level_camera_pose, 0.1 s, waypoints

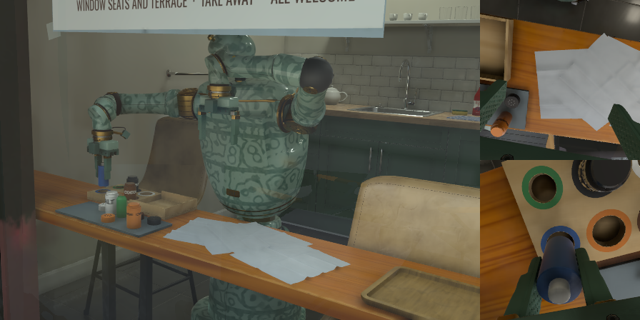R -448 391 1688, 0 100 1, 79 1 -62, 34. L -56 220 1477, 0 100 0, 79 0 -61, 110. Base. Camera 474, 1 19 98, 100 -4 0
R388598672500600501579501438034 L486555619500600500579500439110 B500500500

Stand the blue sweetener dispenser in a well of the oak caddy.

R388601672500600500579500438024
